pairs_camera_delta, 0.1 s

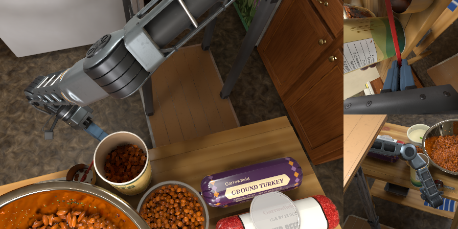R -218 74 795, 67 63 39, -56 9 82, 8. Camera 838, 3 -40 -92

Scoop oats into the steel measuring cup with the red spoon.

position x=-1 y=-3 z=-4 rotation rx=+3.8 ry=-7.7 rz=+3.5 grip=-2
